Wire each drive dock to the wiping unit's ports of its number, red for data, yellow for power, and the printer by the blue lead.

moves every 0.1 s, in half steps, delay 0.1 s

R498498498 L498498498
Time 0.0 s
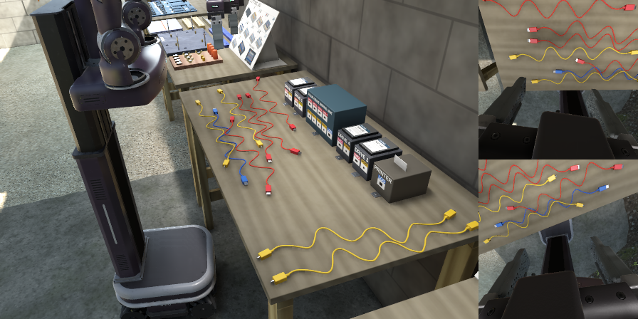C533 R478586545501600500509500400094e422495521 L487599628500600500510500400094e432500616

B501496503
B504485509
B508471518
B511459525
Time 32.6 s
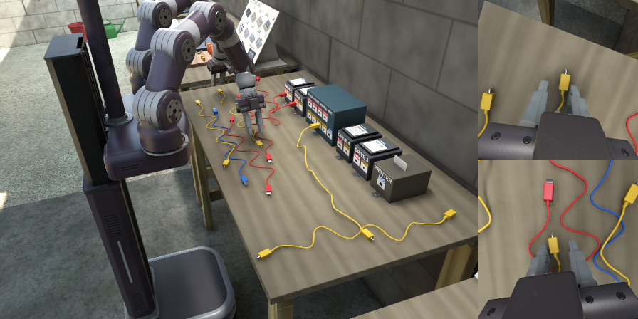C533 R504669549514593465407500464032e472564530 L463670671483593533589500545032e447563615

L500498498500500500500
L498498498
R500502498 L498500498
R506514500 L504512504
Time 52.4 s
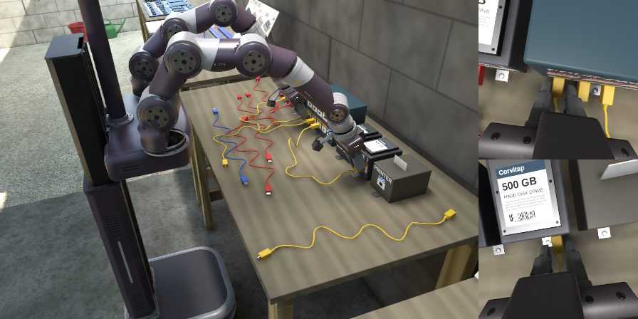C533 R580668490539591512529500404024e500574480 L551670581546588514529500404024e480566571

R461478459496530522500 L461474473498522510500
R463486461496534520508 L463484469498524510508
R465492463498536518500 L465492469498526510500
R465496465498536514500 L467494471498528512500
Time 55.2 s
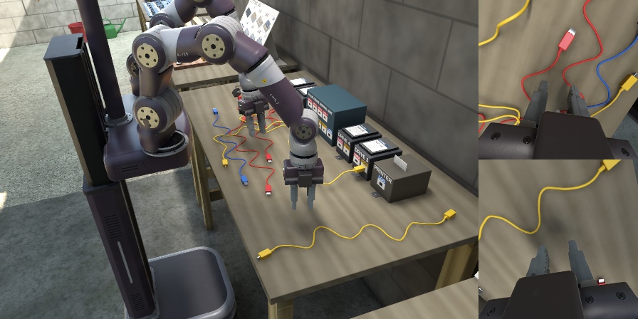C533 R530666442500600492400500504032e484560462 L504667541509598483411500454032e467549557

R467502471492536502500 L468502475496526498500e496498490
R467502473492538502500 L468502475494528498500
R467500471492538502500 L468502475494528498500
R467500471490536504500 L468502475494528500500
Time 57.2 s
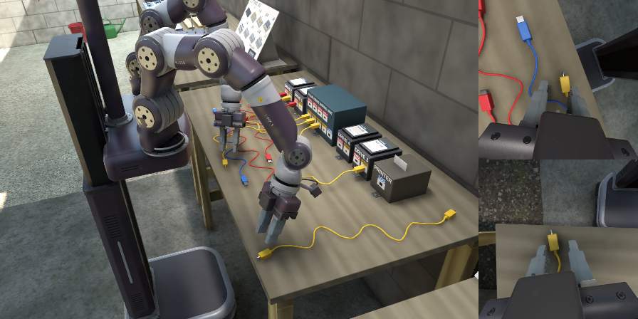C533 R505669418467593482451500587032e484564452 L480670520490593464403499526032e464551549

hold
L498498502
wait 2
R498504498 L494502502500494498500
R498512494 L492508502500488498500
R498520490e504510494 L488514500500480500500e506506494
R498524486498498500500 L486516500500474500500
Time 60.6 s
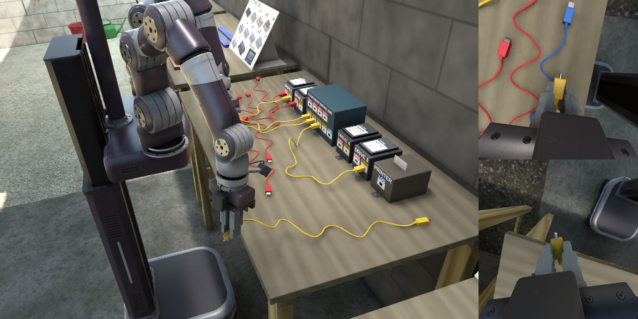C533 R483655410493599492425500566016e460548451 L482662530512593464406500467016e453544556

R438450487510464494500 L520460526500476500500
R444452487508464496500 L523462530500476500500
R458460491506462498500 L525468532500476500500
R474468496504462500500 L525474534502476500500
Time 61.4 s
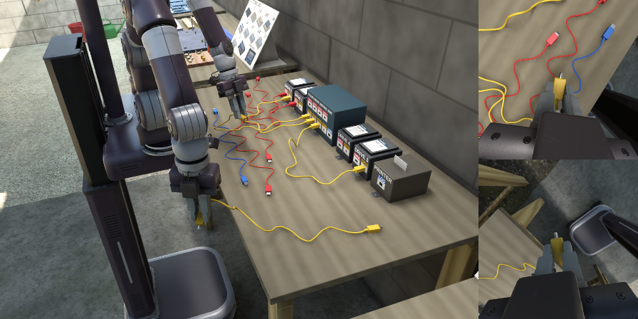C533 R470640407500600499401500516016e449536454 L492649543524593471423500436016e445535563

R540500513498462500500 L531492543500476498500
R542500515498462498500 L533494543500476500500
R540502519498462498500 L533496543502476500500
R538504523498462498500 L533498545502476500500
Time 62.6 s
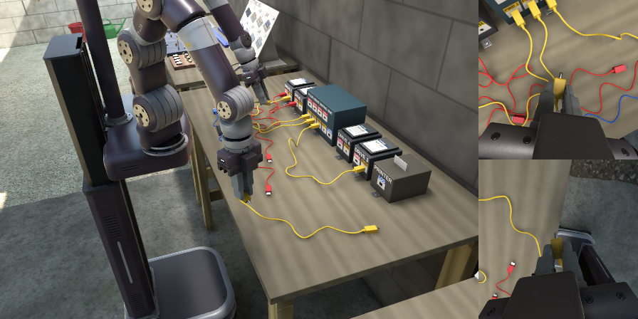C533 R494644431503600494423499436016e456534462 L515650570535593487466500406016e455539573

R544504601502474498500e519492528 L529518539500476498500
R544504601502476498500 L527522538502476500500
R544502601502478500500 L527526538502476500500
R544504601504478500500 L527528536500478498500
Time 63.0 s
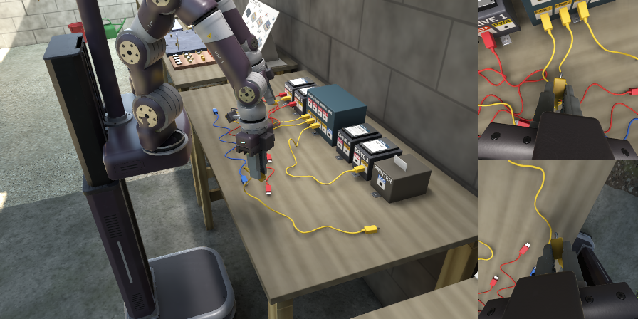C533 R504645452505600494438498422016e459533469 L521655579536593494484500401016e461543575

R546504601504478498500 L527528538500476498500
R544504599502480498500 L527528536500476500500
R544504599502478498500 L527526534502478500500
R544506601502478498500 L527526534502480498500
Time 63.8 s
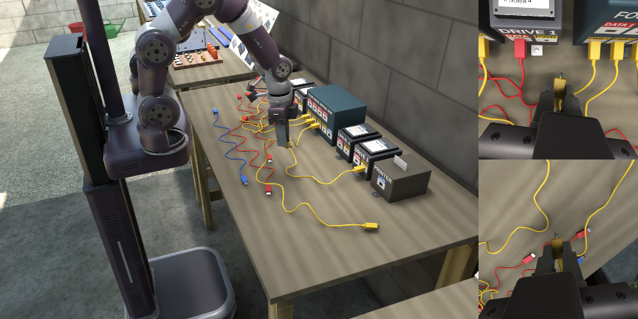C533 R525648496508600496467499406016e474539485 L534667593537593506516500401016e474556581

R544524597500474492500 L522520526500484498500
R544528595500474490500 L520518526500484498500
R544532595500472486500 L516512520500488500500
R546536595502472484500 L510508512500492500500
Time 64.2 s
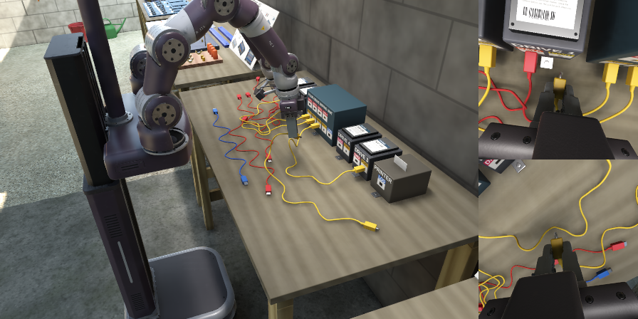C533 R535654517515599497486499401016e482546496 L539672599536593510527500404016e478562583

R546540595502472484500 L504502506
R544540591504470484500
R539538579504472484500
R537534567504476486500
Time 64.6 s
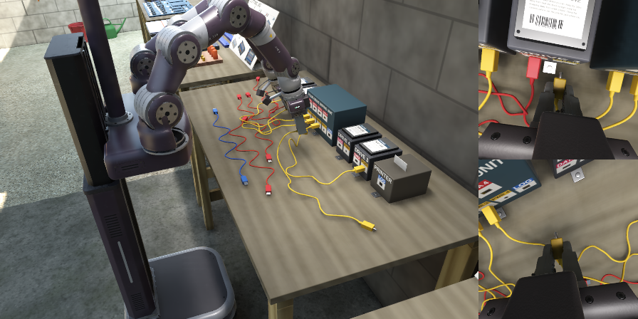C533 R545662537525597502508499400016e488557508 L540673600536593511529500404016e479564584

R539534557504478486500
R541534551504478486500
R537528539504482488500
R527520528504488492500
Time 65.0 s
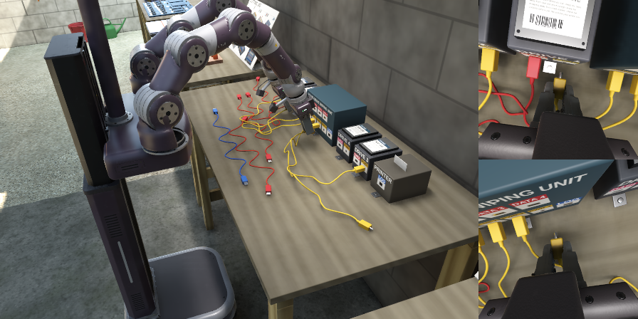C533 R553670549533594508525499403016e492567515 L540673600536593511529500404016e479564584

R514510514504494494500
hold
hold
R498498496500500500500
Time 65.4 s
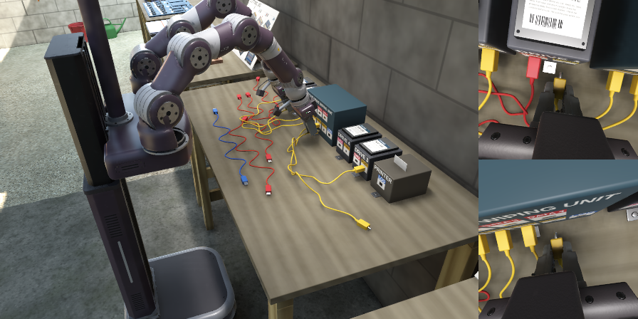C533 R556672552536593511529500404016e494571516 L540673600536593511529500404016e479564584

hold
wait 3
L498498496
hold
hold
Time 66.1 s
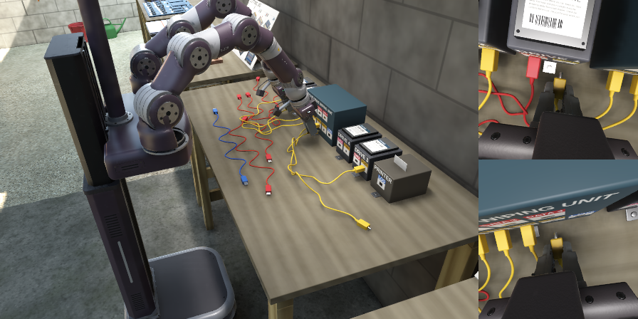C533 R556672552536593511529500404016e494571516 L540673600536593511529500404016e479564584

hold
R508498502500498500500 L508498500
R518496504 L518500504502502498500
R520498506500498500500 L522500506
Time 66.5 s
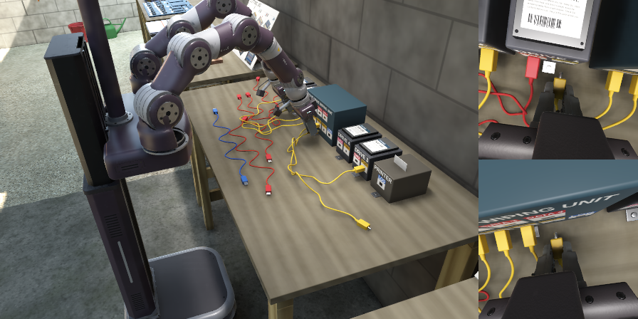C533 R556672552536593511530500404016e494571516 L541673600536593511529500404016e479564584

R518498506 L518498504
R516498504 L514498504
R516496504502500498500 L518496504
R524496508504500494500 L526496508502500494500
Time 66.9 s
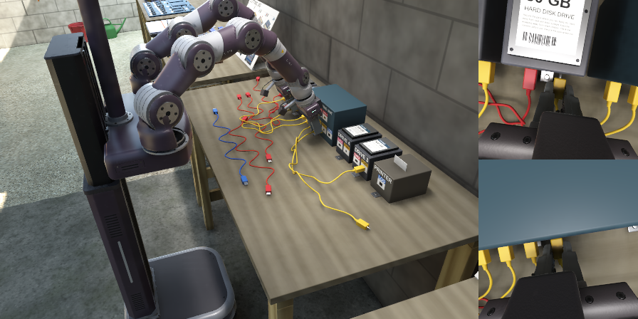C533 R560672553535593511530500405016e496574517 L544673601535593511528500404016e480567584

R534496509504500492500 L538496511502500490500
R542496513504500492500 L546496515504500488500
R548496515504500490500 L550496515
R546496515 L550496515504500488500
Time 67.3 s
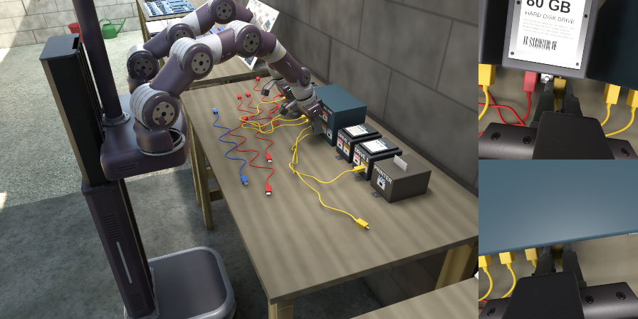C533 R561672553535593511531500405016e498577517 L545673601536593511528500404016e481569584

R542496513
L542496513
hold
R538496511 L542496513
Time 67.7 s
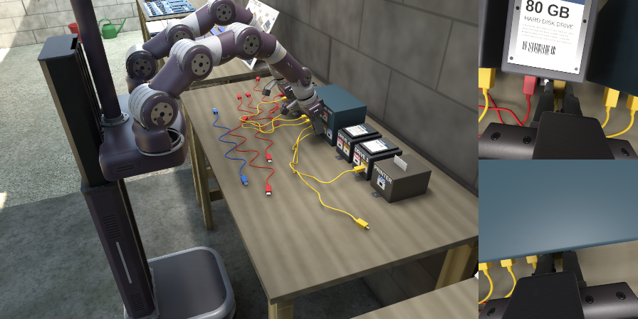C533 R562672554536593511531500405016e499578517 L546673602536593511529500404016e482571585

R528496509 L530496509
R518496506 L518498506
R508496502 L510498502
R502498498502500492510 L502496498502502492510
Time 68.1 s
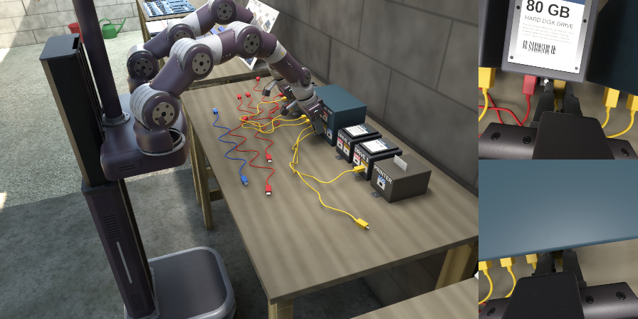C533 R562672554537592512531500405016e498576517 L546673602537592512529501404016e482569584

R500498498502500494508 L502496498502502494508
hold
R496494498
R492490496 L492492498
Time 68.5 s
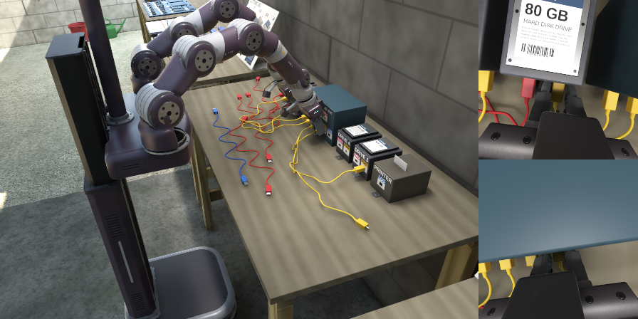C533 R563673554539591513531500405024e497574517 L548674602540591512529501404024e481567584

R486476492500502500500 L488480496
R478460486500506500500 L480466494500498500500
R465454469500518500500 L462460499500488500500
R453464451500530500508 L444460503500478500508
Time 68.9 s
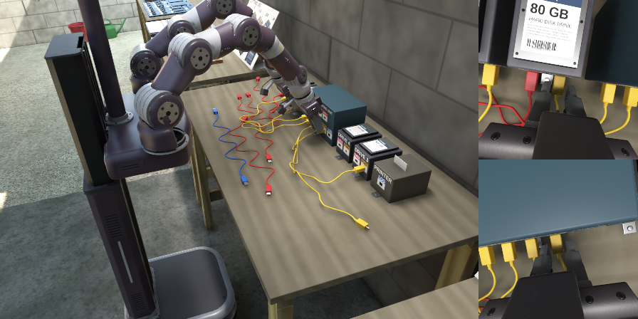C533 R560668553540591512529500404024e494570515 L545670601540591513529500404024e478563583

R453478445498536500500 L436472507500472500500
R459488445498538502500 L436484509500468500500
R463498449498538504500 L438496511500466502500
R465502449500538504500 L438502511500466502500
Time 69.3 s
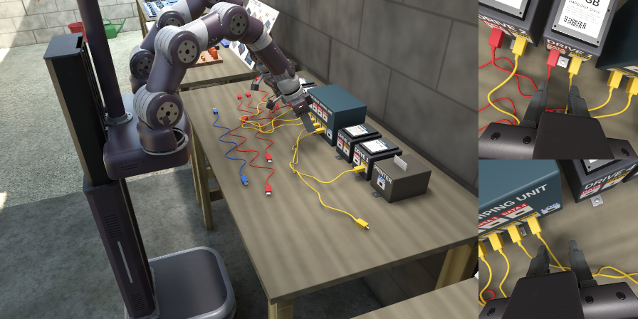C533 R551663542542591502505500400032e486562511 L532663603538591520547500412032e471555582

R465504449500540502500 L438504511500466502500
R463504451500538502500 L440502509500468502500
R463504451498538504500 L438502511500468502500
R465504451498538504500 L438504511500468500500
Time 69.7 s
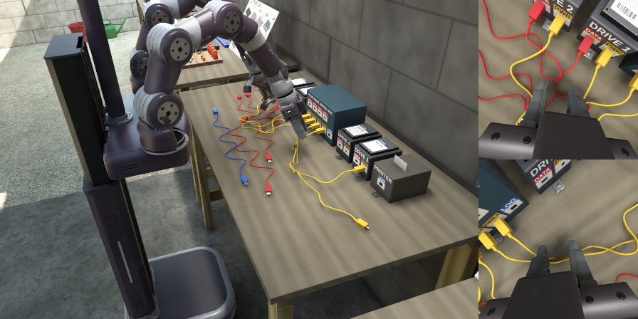C533 R543664531539592491476501403032e483560509 L520664606531591528567500426032e465554580

R465504453500538504500 L440506511498468500500
R463504451502538502500 L438504511498468502500
R465504451500538502500e498490490 L440504509500468502500
R465504451500538504500 L440504509500466502500
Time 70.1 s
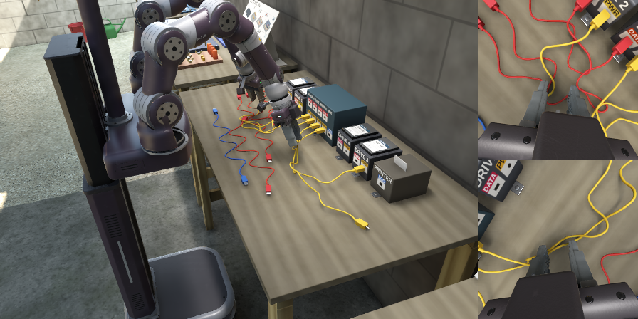C533 R536665521533593482450501413032e480558506 L507665609523591533583500444032e459553580

R465502453502538504500 L440504511498468502500
R465502453502538502500 L438504511498468502500
R463504451500538502500 L438504509500468500500
R463504451500538502500 L440504509500468500500
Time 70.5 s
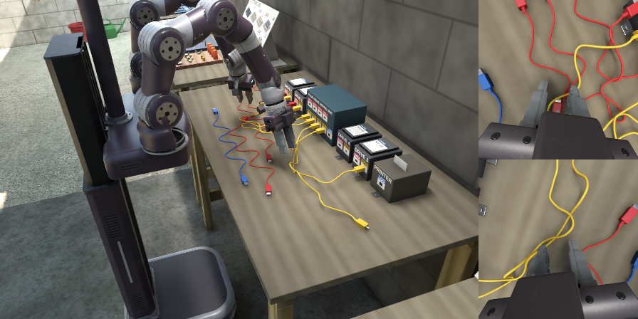C533 R529666511524594475427501431032e480556503 L494666611514592537594500466032e454553580

R463504453502538502500 L440504511500468502500
R465504453502538502500 L440504511498468502500
R467504453502538502500 L440504511498468500500
R465504451502538502500 L438506511500468500500
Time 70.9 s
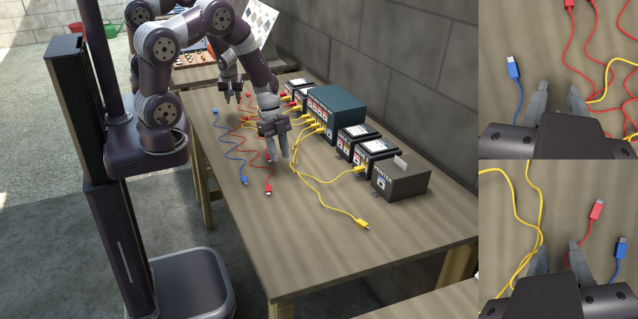C533 R521667501515594471411500454032e479555499 L482667614504592538599500489032e450552581

R463504453502536502500 L440504509500468500500
R465504453502536500500 L442504509500468500500
R467504455502536500500 L444504511500470502500
R469504459502534500500 L450502509498474502500
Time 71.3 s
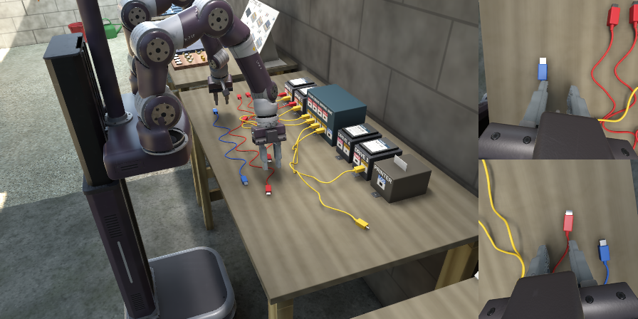C533 R514668490506595470402500481032e478554494 L469669616495593538599499513032e445552582

R475502468502526500500 L464502505498480500500
R484500478500516500500 L476500502500486500500
R492500490500508500500 L488498502
R496500496
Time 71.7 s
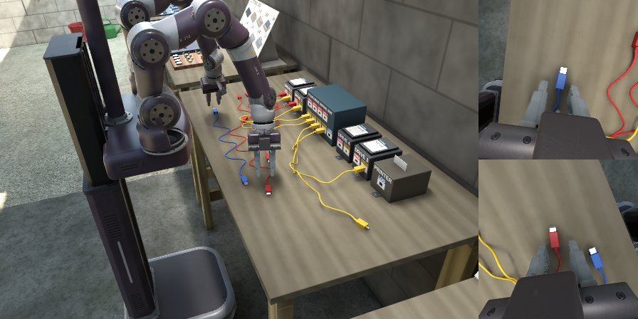C533 R509669483500596471400500501032e477553490 L461669618489593536596500529032e443552584

L498500500
hold
R500500500 L500502500
R504514496 L504514504500504500500
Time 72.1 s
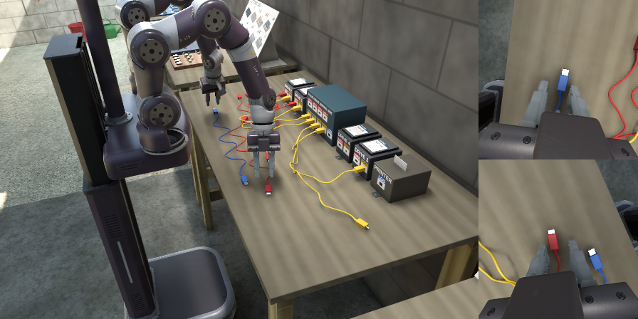C533 R508669483500596471400500502032e477553489 L460670618489593536596501529032e443552584

R510528494 L506526508500508500500
R514538494500502500500 L508536508500508498500
R510540494 L506538506500508498500
R504534496 L502532504
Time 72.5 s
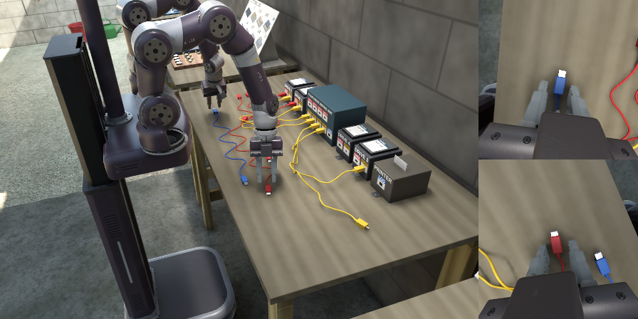C533 R511675482499596471400500503032e481558490 L462675620490593536597500525032e445557586

R498526498500500500492 L500524500502502500492
R498514498 L498514498
hold
L498500500
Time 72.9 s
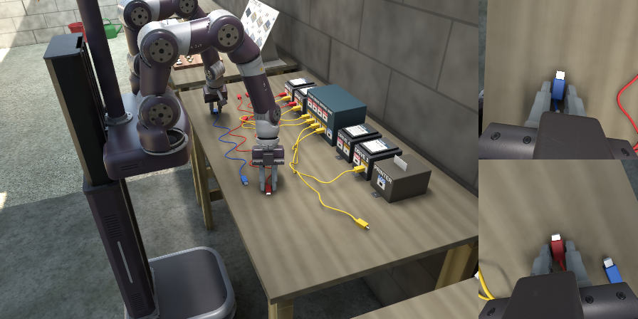C533 R511681482499596471400499503024e485563490 L462681620491593537597500523024e446563587

hold
R498500500500500500476 L500498500500500500476
L500498498
hold
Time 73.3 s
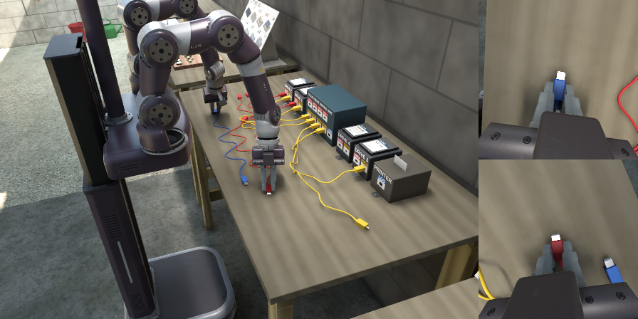C533 R511681482499596471400500503016e485563490 L463681620491593537597500523016e446563587

hold
R502488500500496500500 L502488498500502498500
R508466502500492500500 L510468494500506498500
R518442504500484500500 L520446486500514500500
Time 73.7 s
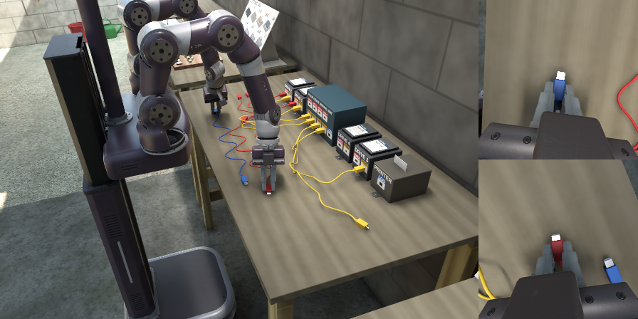C533 R512680482499596471400500502016e484562490 L463680620492593537598500522016e446562586

R528426505500472500500 L530426477500524502500
R534424509500466500500 L535416469498530502500
R536428511500464500500 L539418463498534500500
R536436509500464500500 L543426459500534500500
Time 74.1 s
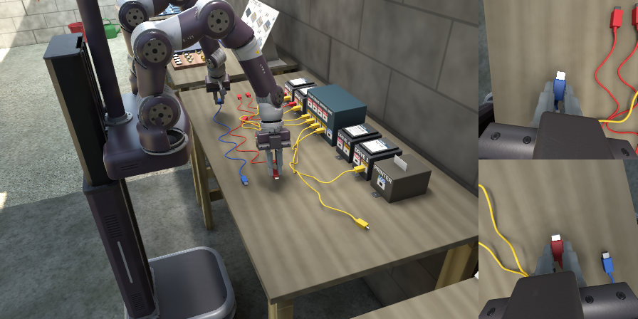C533 R517666483505596471401500483016e479553489 L469666615498593538600500506016e443550581

R538440509500462500500 L549434453500534500500
R538450509500462500500 L559446445500536502500
R536462511500464500500 L567460439498534500500
R536474511500464500500 L573474433498532500500
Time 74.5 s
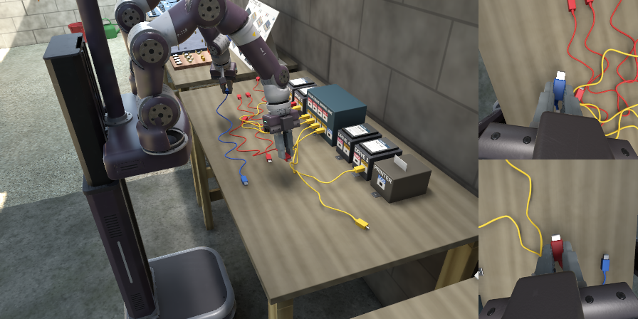C533 R526653485513596474410500457016e475546488 L480651605507592537598500480016e439540574

R536482511500462500500 L577484431498532500500
R536492509502462500500 L577490429500530500500
R536500511502464500500e508502498 L577496429500528498500e544506473
R536506511500464500500e520508502 L577500427498528498500e528502485
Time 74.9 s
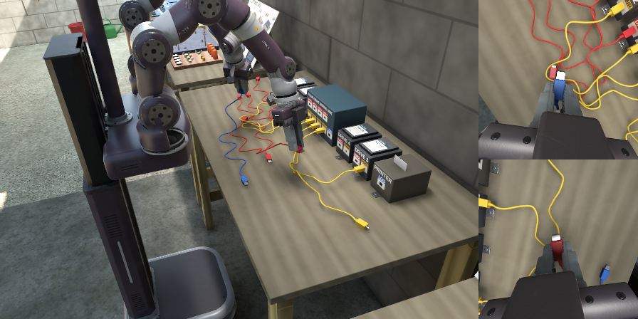C533 R534649488519596478425500433016e476545487 L496647590515593535591501459016e444540568

R536508511500462500500e514506502 L575504429498528500500e544516473
R534512511500462498500e524510500 L575508431500528500500e528510483
R534512511502464498500 L577512429500528498500
R534516511502464500500 L575518429498530500500
